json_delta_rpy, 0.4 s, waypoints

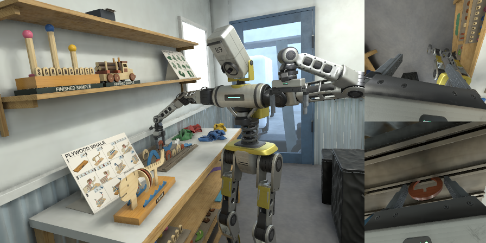R 29 -737 50, -1 0 -100, -94 -34 1, 92. L 248 328 390, 0 0 -100, 0 -100 0, 110. Base. Camera 1206 692 553, -70 -69 -18, -69 72 -9

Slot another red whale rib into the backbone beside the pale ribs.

{"right": {"position": {"x": 0.1, "y": 0.0, "z": 0.2}, "rotation": {"roll": 0.4, "pitch": -0.2, "yaw": 0.0}, "grip": 0.64}, "left": {"position": {"x": 0.4, "y": 0.2, "z": -0.2}, "rotation": {"roll": 0.0, "pitch": 0.0, "yaw": -0.1}}}
